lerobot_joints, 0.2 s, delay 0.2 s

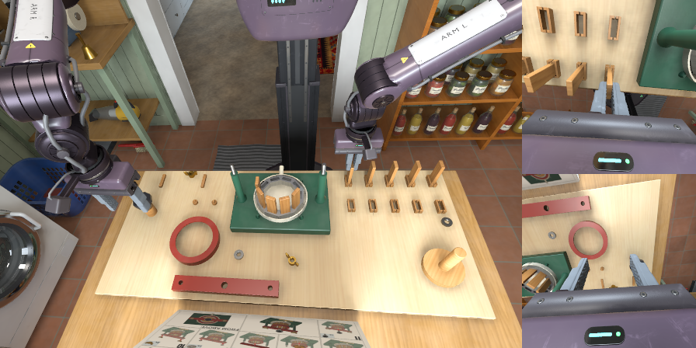R joints 106 50 -118 79 -77 13 -60, 546 -359 244, 0 0 -100, -4 -100 0, 65. L joints 90 37 -127 121 -57 -18 -12, 325 147 94, 0 0 -100, 0 -100 0, 8. Torso joints 858. Base. Camera 832 -1 728, -60 -13 -79, -7 99 -11
{"right_j1.pos": 106.3, "right_j2.pos": 49.9, "right_j3.pos": -118.2, "right_j4.pos": 78.9, "right_j5.pos": -76.5, "right_j6.pos": 13.1, "right_j7.pos": -59.8, "right_grip.pos": 59, "left_j1.pos": 90.3, "left_j2.pos": 37.1, "left_j3.pos": -126.6, "left_j4.pos": 120.6, "left_j5.pos": -57.3, "left_j6.pos": -17.7, "left_j7.pos": -11.6, "left_grip.pos": 7, "t1.pos": 857.9, "forward.pos": 0.0, "left.pos": 0.0, "turn_left.pos": 0.0}

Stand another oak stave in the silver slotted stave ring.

{"right_j1.pos": 106.3, "right_j2.pos": 49.9, "right_j3.pos": -118.2, "right_j4.pos": 78.9, "right_j5.pos": -76.5, "right_j6.pos": 13.0, "right_j7.pos": -59.8, "right_grip.pos": 59, "left_j1.pos": 93.5, "left_j2.pos": 37.6, "left_j3.pos": -124.4, "left_j4.pos": 123.8, "left_j5.pos": -60.8, "left_j6.pos": -15.1, "left_j7.pos": -9.4, "left_grip.pos": 0, "t1.pos": 858.0, "forward.pos": 0.0, "left.pos": -0.1, "turn_left.pos": 0.0}
